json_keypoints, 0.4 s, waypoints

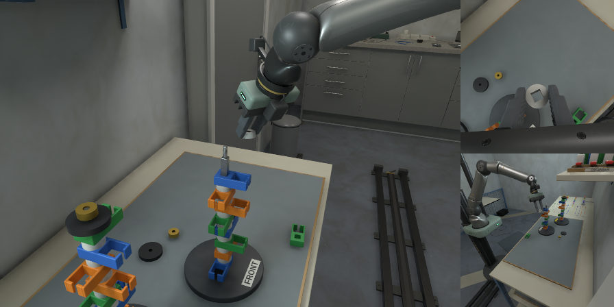R 655 123 294, 40 -30 -87, -64 -77 -2, 28. Base. Camera 496 734 566, 27 -84 -46, -95 -32 2
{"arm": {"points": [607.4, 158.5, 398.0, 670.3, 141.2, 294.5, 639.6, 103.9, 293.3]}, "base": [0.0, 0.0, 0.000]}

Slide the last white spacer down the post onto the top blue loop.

{"arm": {"points": [592.2, 273.6, 428.2, 666.6, 252.3, 335.9, 658.6, 233.9, 335.9]}, "base": [0.1, 0.1, 0.000]}
